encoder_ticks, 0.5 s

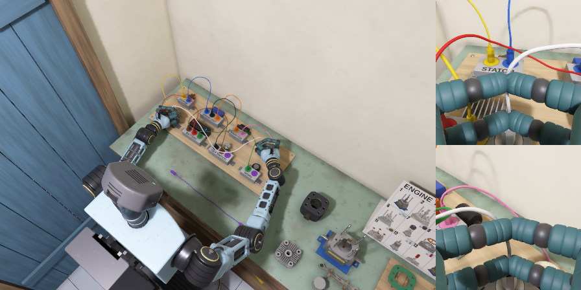R joints 42 11 -27 53 95 -33 17, 721 -63 103, 69 69 -20, 71 -71 0, 0, tips 19 -3 107, 19 6 109, -19 5 110, -19 -5 110. L joints -4 20 12 103 19 -25 92, 595 407 105, 97 13 -20, 13 -99 0, 0, tips 19 4 109, 19 -6 109, -19 -5 110, -19 5 111. Torso joints 697. Base. Camera -46 -428 1408, 40 34 -85, 61 -79 -3
2524,2175,1740,2652,3128,1676,2241,0,19,-3,107,19,6,109,-19,5,110,-19,-5,110,2004,2272,2187,3225,2265,1768,3090,0,19,4,109,19,-6,109,-19,-5,110,-19,5,111,697,0,0,2048

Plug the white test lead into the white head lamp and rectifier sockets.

2527,2169,1741,2641,3130,1677,2236,0,19,13,91,19,-18,78,-19,-21,76,-19,20,76,2007,2273,2181,3205,2268,1784,3086,0,19,-14,89,19,18,78,-19,21,76,-19,-21,76,696,0,0,2048
